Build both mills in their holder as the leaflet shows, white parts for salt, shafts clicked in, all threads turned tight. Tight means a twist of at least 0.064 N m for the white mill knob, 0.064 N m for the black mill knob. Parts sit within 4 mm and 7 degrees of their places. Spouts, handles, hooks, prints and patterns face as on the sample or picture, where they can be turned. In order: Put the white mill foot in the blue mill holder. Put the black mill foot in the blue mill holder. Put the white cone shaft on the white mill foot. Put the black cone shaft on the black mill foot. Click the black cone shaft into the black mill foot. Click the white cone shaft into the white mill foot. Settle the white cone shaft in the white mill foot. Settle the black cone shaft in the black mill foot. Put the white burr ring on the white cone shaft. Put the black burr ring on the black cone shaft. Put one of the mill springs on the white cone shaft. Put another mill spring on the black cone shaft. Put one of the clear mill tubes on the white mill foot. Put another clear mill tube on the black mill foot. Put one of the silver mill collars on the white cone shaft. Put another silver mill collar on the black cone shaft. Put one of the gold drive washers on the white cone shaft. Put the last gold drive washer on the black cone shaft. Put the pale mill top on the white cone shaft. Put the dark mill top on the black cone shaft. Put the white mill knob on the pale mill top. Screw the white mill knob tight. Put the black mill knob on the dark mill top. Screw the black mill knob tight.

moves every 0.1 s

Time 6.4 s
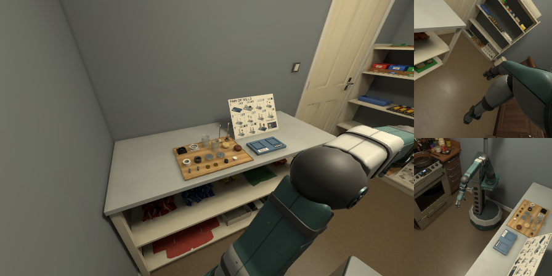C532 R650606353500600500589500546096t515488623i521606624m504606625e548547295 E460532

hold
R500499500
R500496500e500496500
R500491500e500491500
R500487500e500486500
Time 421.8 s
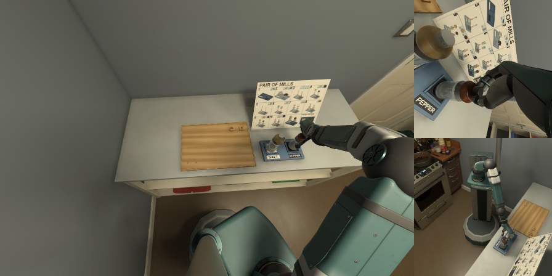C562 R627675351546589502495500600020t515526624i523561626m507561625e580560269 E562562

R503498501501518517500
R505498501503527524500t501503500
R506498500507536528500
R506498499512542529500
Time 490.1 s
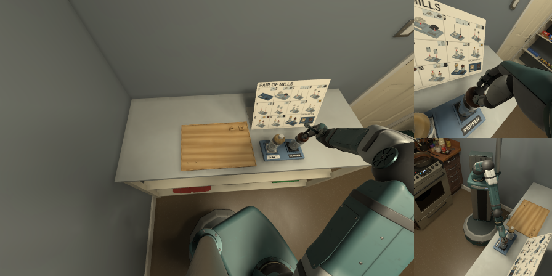C562 R628675351486597518575499566023t515526624i524564625m506565625e584561268 E562562

R496499504480457475500t500498500i500504500m500504500
R494500503483456472500
R494501501488458471500
R494501500493466474500
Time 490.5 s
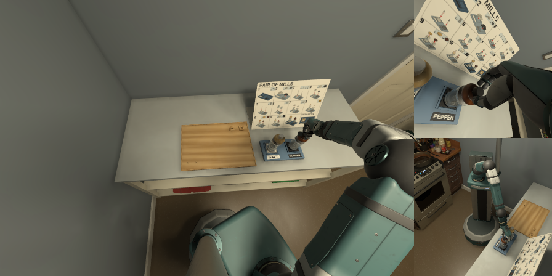C562 R627675351523597495522500598029t514524624i524568625m506568625e582562269 E562562

R496501499497477481500t501500500
R498501499498487489500
R499500500499495495500
R499500500500499499500
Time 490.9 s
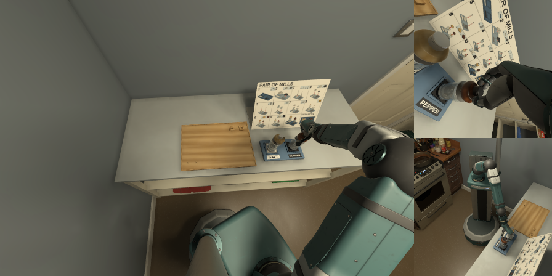C562 R627675351542591500499501600029t515524624i524568625m506568625e580561270 E562562

hold
hold
Rt500505500i500495500m500495500
hold
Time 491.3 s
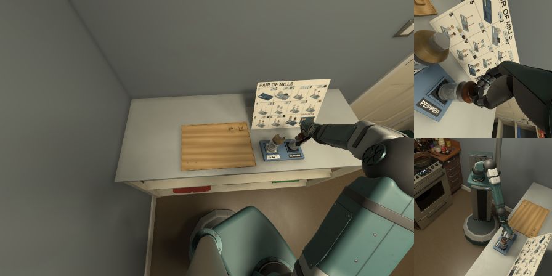C562 R627675351542591500499501600025t515526624i524566625m506566625e580561270 E562562

Rt500505500i500495500m500495500
Rt500505500i500495500m500495500
Rt500499500i500495500m501500500
Rt500502499i500499499m500499499
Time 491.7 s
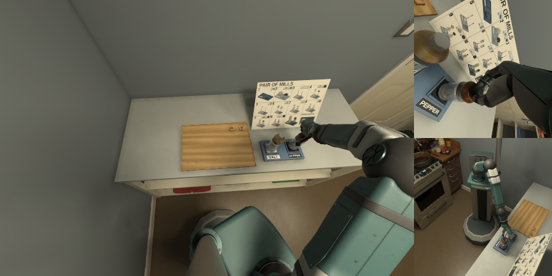C562 R627675351542591500499501600021t515527625i524562626m507563626e580561270 E562562

Rt500506498i499499499m500498499
hold
R501499500500503502500i499497500
R502499501501508507500m500497499
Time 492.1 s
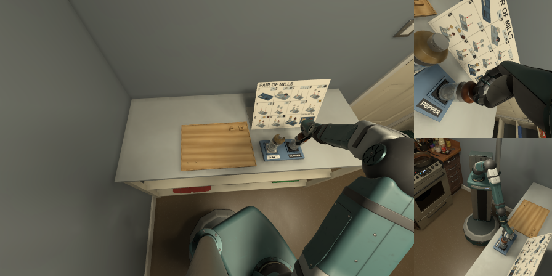C562 R627675351539592499502500600020t515529624i524563626m506563625e580561270 E562562

R503498501502517515500i500497499
R505498500505528523500
R506498499509537527500
R506499498514543529500
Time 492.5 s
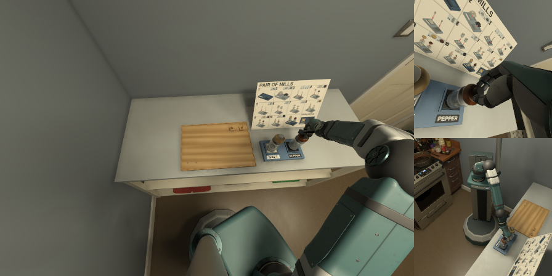C562 R627675351505600498544499590019t515529624i524562625m506563625e582562269 E562562

R505500496519545527500
R504501495522542523500
R503501495521533518500
R502500496516522512500
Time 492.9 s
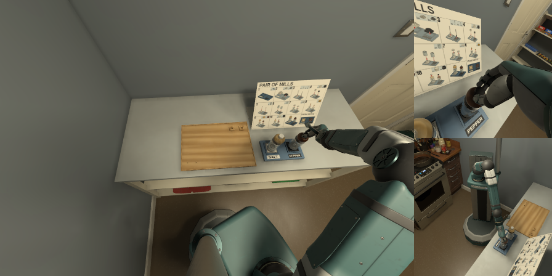C562 R628675350481593531585500553019t514529624i524562625m506563625e584561268 E562562

R501500497510513506500t502506499
hold
R500500499501501501500
R500499500500500500500
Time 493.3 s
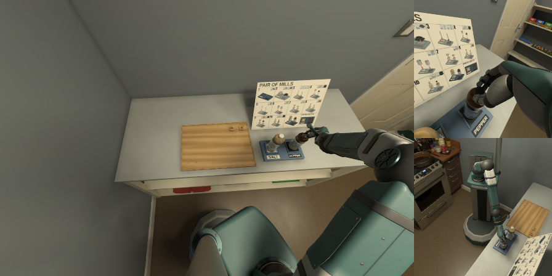C562 R628675350480590538588500547019t515529624i524563625m506563625e585561267 E562562

hold
R500500501498497498500t501503500i500499500m500499500
R500500501493492496500t499500500i500499500m500499500
R499499503487484492500t500498500i500502500m500502500
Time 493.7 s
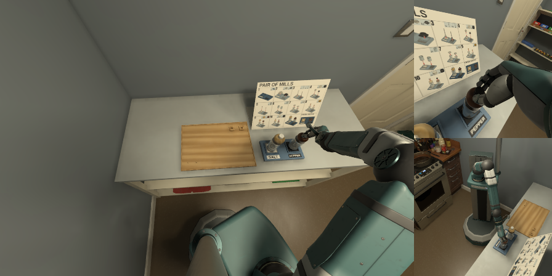C562 R628675350481594530584500554020t515528625i524563625m506563625e584561267 E562562

R498499504482473486500t500496500i500504500m500505500
R497499505479464480500i500504500
R496499504480457475500i500503500
R494500503483456473500i500502500m500502500
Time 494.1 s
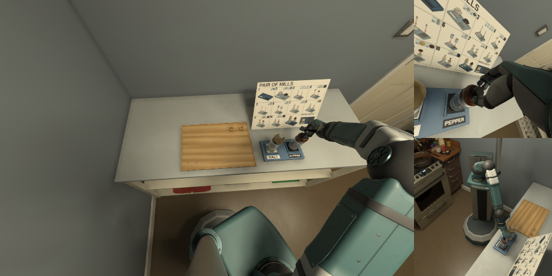C562 R628675351506600498544499590028t515525625i524567625m506567625e583562269 E562562

R494501501488459472500i500502500
R494501500493467475500m500501500
R496501499496477481500
R498501499498487489500
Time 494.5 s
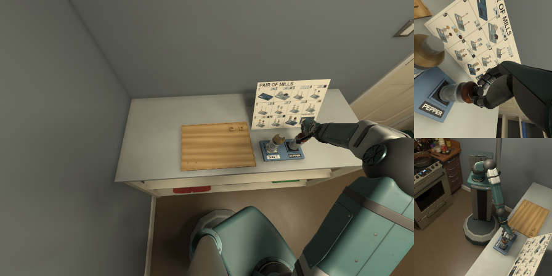C562 R627675351538592498503501600029t515524625i524569625m507568625e581561270 E562562

R499500500
R499500500500499499500
Rt500501500
hold
Rt500506500i499495500m500495500
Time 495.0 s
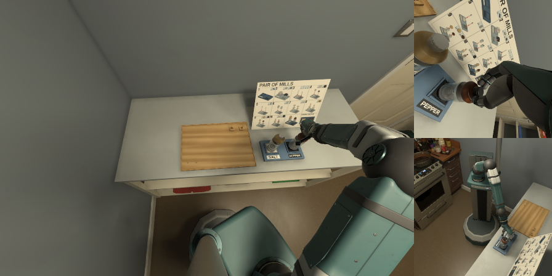C562 R627675351540592499501501600029t515525625i524569625m507568625e580561270 E562562

Rt500506500
Rt500506500i500495500m500495500
Rt500500499i500495500m500495500
Ri500495500m499500500
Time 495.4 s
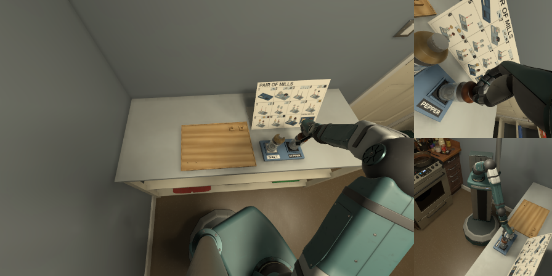C562 R627675351540592499501501600021t515528625i524564626m507564626e580561270 E562562

Rt500506498i500499499m500499499
Rt500509498i500499499m500499499
Ri500500499
R501499500500503503500t500506499
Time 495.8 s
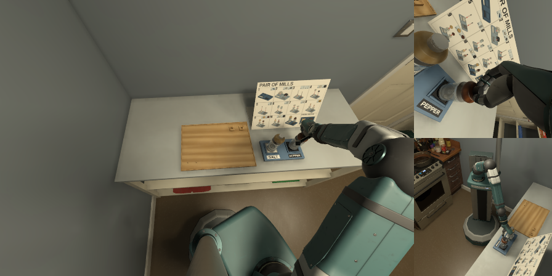C562 R627675351540592499501501600020t515529624i524564625m506564625e580561270 E562562

R502499501501508507500t500505499
R503498501503516514500
R505498500505527521500
R506498499509536526500
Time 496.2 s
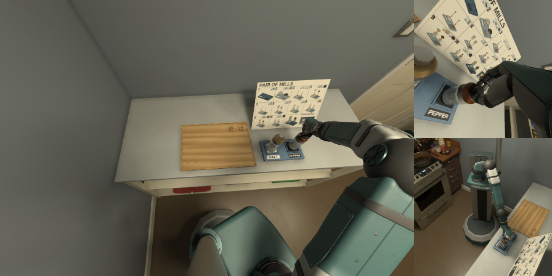C562 R627675351521598495524499597020t515530624i524564625m506564625e582562270 E562562

R506499498514542528500
R505500496518543526500t501505499i499497499m500497499
R504501495521540523500
R503501495519532518500t502506499
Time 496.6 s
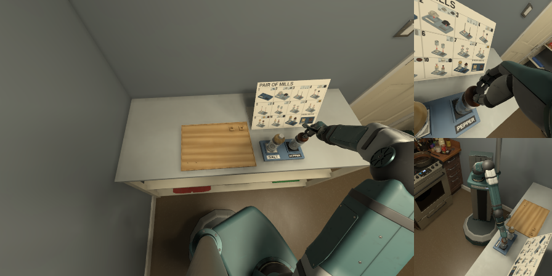C562 R628675351486597518575499566019t515529624i524563625m507563625e584561268 E562562

R502500496515522512500
R501500498510512506500
R500500499505505502500
Rt502505500i500498500m500499500
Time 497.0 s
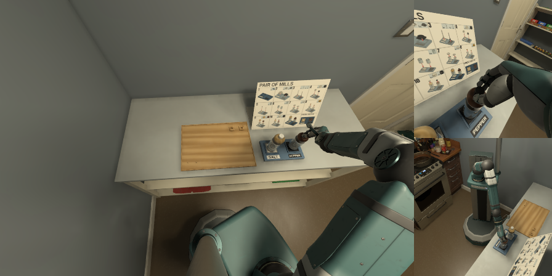C562 R628675350480591536588500548019t515529624i524564625m507563625e584561267 E562562

hold
Rt502505499
R500500501497497499500t501502499i499499499
R500500502493492496500t500500499i500500499m500499500
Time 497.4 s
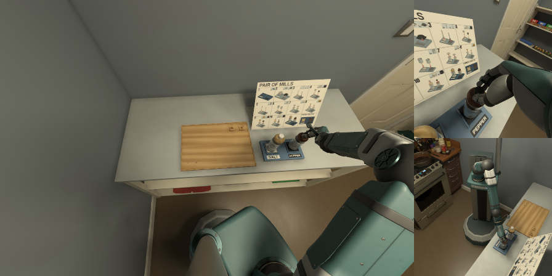C562 R628675350481592535587500550019t516529625i524564625m507563625e584561267 E562562

R500500503488484492500t499498500i500502500m500502500
R499499504483474486500t499496500i500504500m500505500
R497499504480464480500i500504500
R495499504480458476500
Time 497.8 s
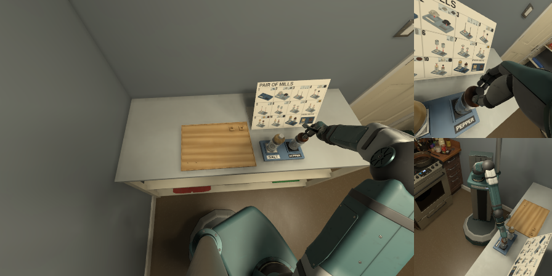C562 R628675351492599508564499577027t515526625i524567625m507567625e584562268 E562562

R494500503484457473500i500501500
R494501501488460472500m500501500
R495501500493468476500
R496501499496478482500
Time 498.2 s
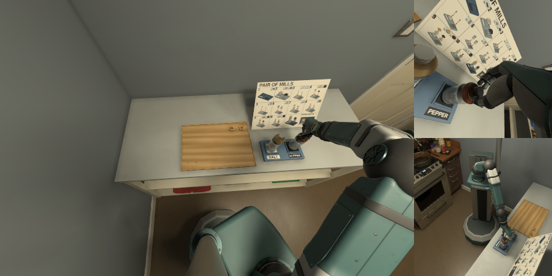C562 R627675351530595496512500599029t515525625i524568625m507568625e581561270 E562562

R497501499499487489500
R499500500500494495500i500501500
hold
hold
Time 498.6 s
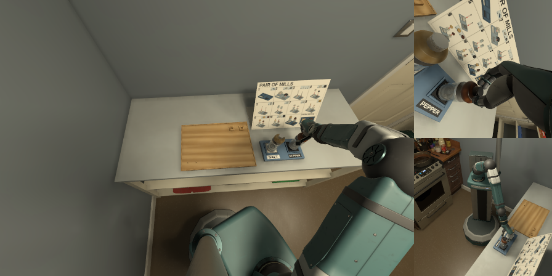C562 R627675351540591499501500600029t515525625i524569625m507569625e580561270 E562562

hold
Rt500506500i500496500m500495500
hold
Rt500506500m500495500
Rt500500499i500496500m500495500
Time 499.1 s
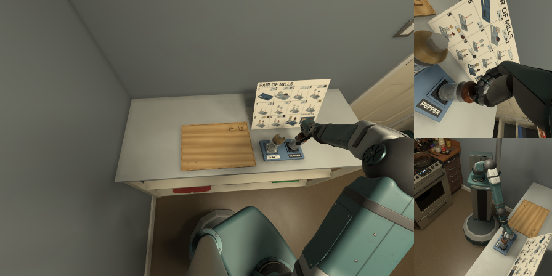C562 R627675351540592499501500600021t515529625i524565625m507564625e580561270 E562562

R500500500500500500500i500496500m500499500
Ri500496500
Rt500501500i500496500m500501500
Rt501505499i499500500m500497499
hold
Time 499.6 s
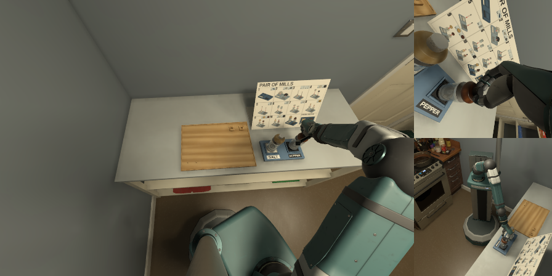C562 R627675351540591499501500600021t515527624i524563626m507563625e580561270 E562562

Rt501506499i499500499m500496499
R501499500500503503500t500505499i500498499
R502499500501508507500
R503499500502517514500
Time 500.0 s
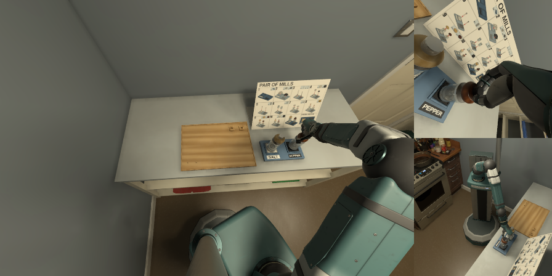C562 R627675351534594497509500600020t515528624i524563625m507563625e581561270 E562562

R504498500505527522500
R505498499509536526500
R506499498514542528500
R505500496518543526500
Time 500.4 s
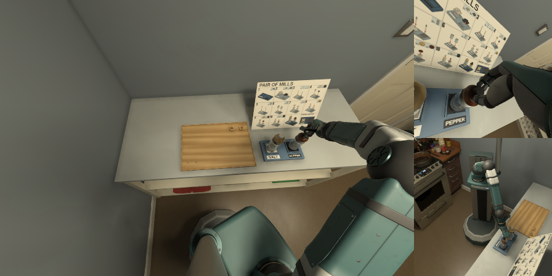C562 R628675351495600504559499581020t514528624i524563625m507562625e583562269 E562562

R504501495521540523500t501505499
R503501495520532517500t501506499
R502501496515522512500
R501500498510512506500
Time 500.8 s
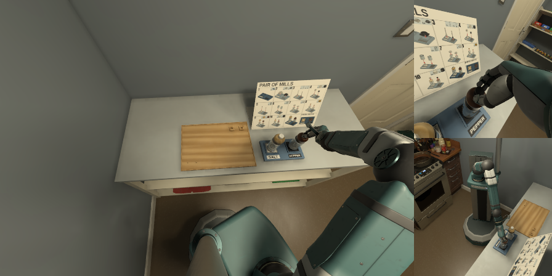C562 R628675350480592533586500550019t514529624i524563625m507562625e584561267 E562562

R500500499504505502500
R500500499501501501500
hold
R500500500500500500500
R500500501498497499500t501503500i500499500m500498500
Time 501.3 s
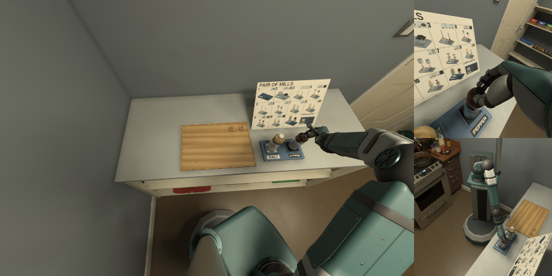C562 R628675350480591536588500548019t514529624i524563625m507562625e584561267 E562562

R500500502494492496500t500501500i500499500m500499500
R499500503488484492500t500498500i500502500m500502500
R498499504482474487500t500496500i500505500m500505500
R497499504480465481500
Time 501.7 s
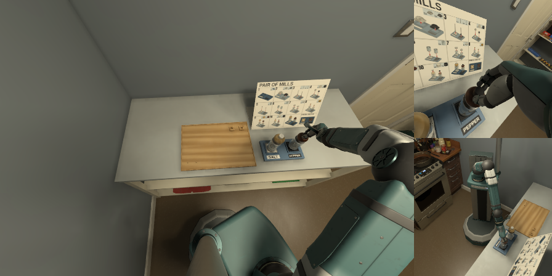C562 R628675351486598517575499567023t514526625i524565625m507564625e584561268 E562562

R496499504481459476500i500503500
R495500503484458474500t500499500m500503500
R494501501488460473500i500501500
R494501500493468476500t501501500
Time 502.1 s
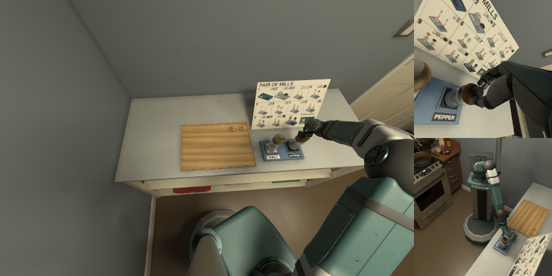C562 R627675351521598495524500597029t514524625i524568625m507568626e582562269 E562562

R496501499496478482500
R498500500498487489500
R499500500
hold
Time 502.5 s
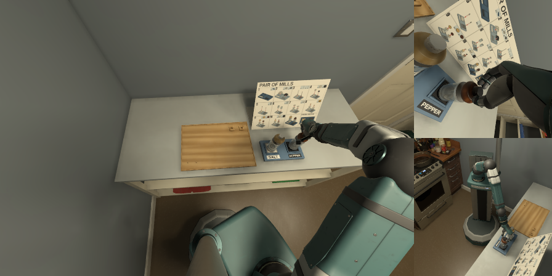C562 R627675351539592498502501600029t515525625i524569625m507569626e580561270 E562562

hold
hold
Rt500506500i500495500m500494500
hold
Rm500494500
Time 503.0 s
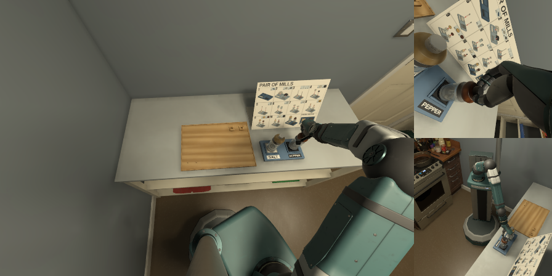C562 R627675351539592498503501600021t515528625i524565625m507565626e581561270 E562562

Rt500500499i500495500m500494500
Ri500495500m500499499
Rt500504499i499500500m499498499
Rt501509498i499500499m499497498
Rt501508499
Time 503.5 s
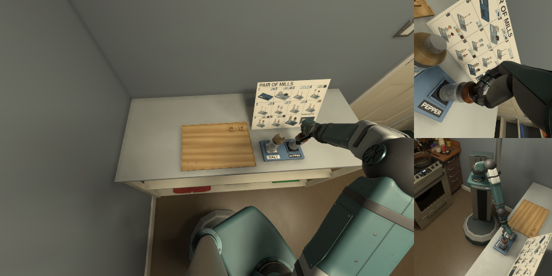C562 R627675351538592498503501600020t515528624i524563626m506563626e581561270 E562562

R501499500501503502500t500506499m500497499
R502499501501508507500
R503499501502516513500
R504498500505526520500
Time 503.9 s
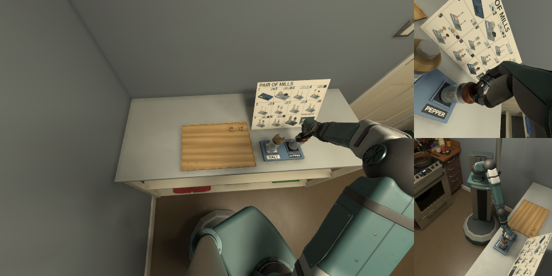C562 R627675351529596496514500599020t515529624i524564625m506563626e581561270 E562562

R505499499509535525500
R506499498513541527500
R505500496517542525500
R504501495520539522500t501506499i500498500
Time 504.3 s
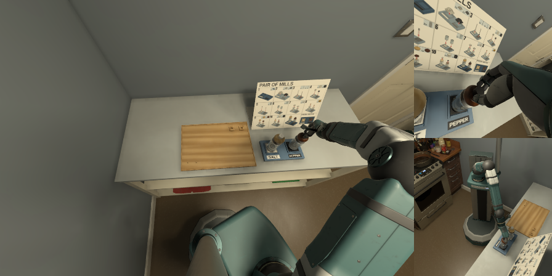C562 R628675351491599508564500577019t514529624i524564625m506563626e583562268 E562562

R503501495519531516500
R502501497515521511500t501506499m500497499
R501500498509512506500
hold
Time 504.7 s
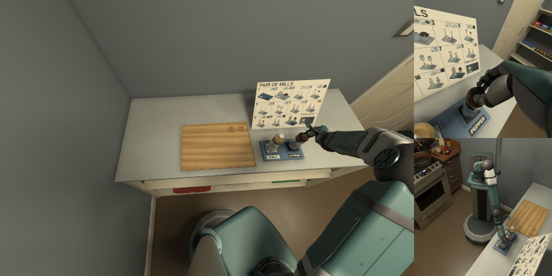C562 R628675350481592533586500551019t514529625i524564625m506563625e584561267 E562562

hold
R500500500500500500500
hold
R500500501498497499500t501503500i500499500m500499500
R500500502494493496500t500499500i500501500m500499500
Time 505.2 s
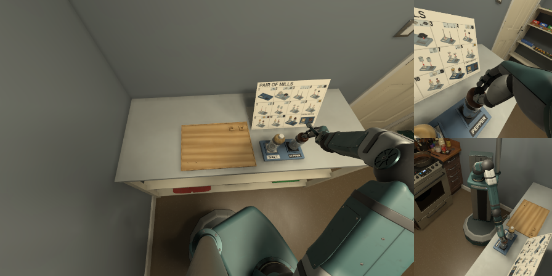C562 R628675350481592533586500551019t514529625i524564626m506563625e584561267 E562562

R499500503489484492500t500498500i500502500m500502500
R498500504483474486500t500496500i500505500m500505500
R497499504481466481500t500496500m500506500
R496499504481460477500m500504500
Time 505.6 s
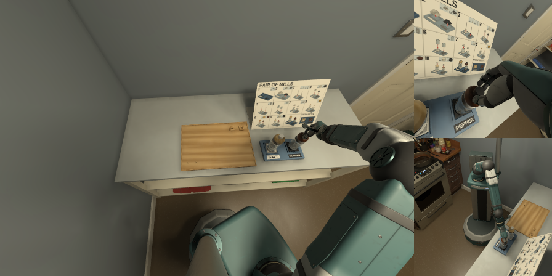C562 R628675351492599508564499577027t514525625i524568626m506567625e584562268 E562562

R495500503484458474500t500499500m500502500
R494501501488461473500
R495501500493469477500
R496501499496479483500
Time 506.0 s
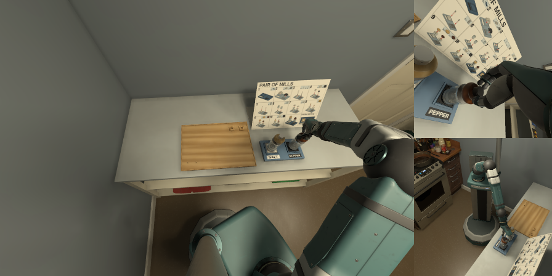C562 R627675351529596496514500599030t514524625i524569626m506569626e581561270 E562562

R498500499499488489500
R499500500500495495500
hold
hold
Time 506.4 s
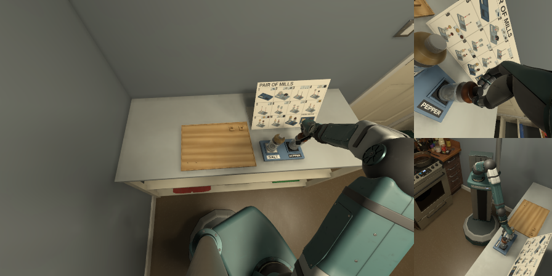C562 R627675351539592499503500600030t514524625i524569626m506569626e581561270 E562562

hold
R500500500500500500500t501507500i500494500m500494500
hold
Rt500507500i500494500
Rt500501500i499493500m500494500
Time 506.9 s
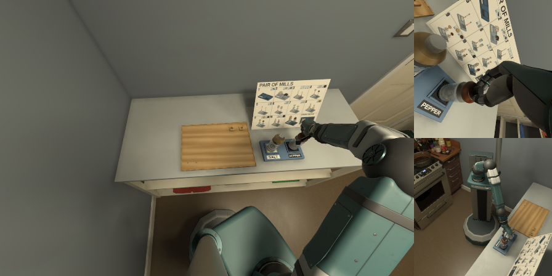C562 R627675351539592499503500600021t515528625i524564626m506564626e581561270 E562562

Rt500505498i499498499m500498499
Rt501508498i499497499m500497499
R501500500500503503500t501510498
R501499500501508507500t501508498m500498499
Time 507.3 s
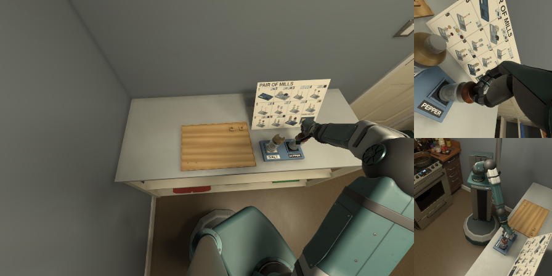C562 R627676351537593498504500600019t515529625i524563626m506563626e581561270 E562562

R503498500502516513500
R504498500505526520500
R505498499509535525500
R506499498513541527500
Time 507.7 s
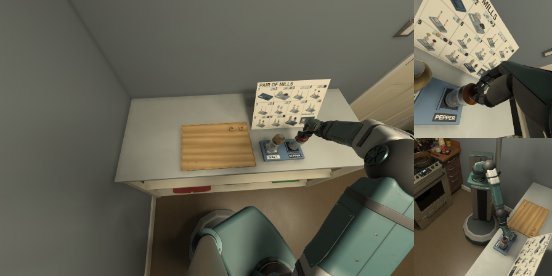C562 R627675351510599497538499592019t515529625i524563626m506563626e582562269 E562562

R505500496517541525500
R504500495520539522500
R503500495519531517500
R502500497515521511500
